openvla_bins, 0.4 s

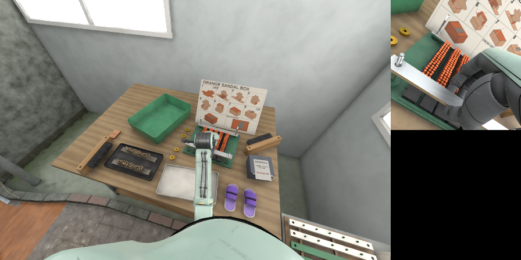R 65 104 881, 1 66 75, 38 -70 61, 21, tips 19 36 148, 31 75 150, 8 76 149, -14 52 68. Base. Head 28 48. Camera 813, 0 -67 -74

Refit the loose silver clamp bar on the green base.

128 134 135 128 128 128 12 129 129 128 128 127 128 128 128 129 128 128 128 128 128 128 128 128
